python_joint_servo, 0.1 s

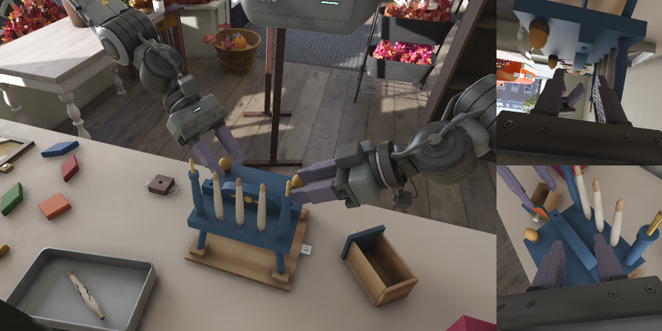R joints 101 50 -124 126 -11 -11 -89, 446 -36 202, 33 72 -61, 89 -46 -7, 40. L joints 98 57 -120 112 -19 26 62, 450 103 197, 0 -82 -57, 100 0 0, 40. Torso joints 478. Base. Camera 830 139 587, -69 -25 -68, -33 94 -1
right.servo_j([1.755, 0.869, -2.171, 2.202, -0.192, -0.191, -1.550])
right.gripper.move(0.040)
left.servo_j([1.706, 0.999, -2.103, 1.961, -0.333, 0.459, 1.090])
left.gripper.move(0.040)
torso.move(0.478)
base.move(0.000, 0.000, 0.000)

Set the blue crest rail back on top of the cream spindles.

right.servo_j([1.745, 0.897, -2.185, 2.121, -0.175, 0.021, -1.705])
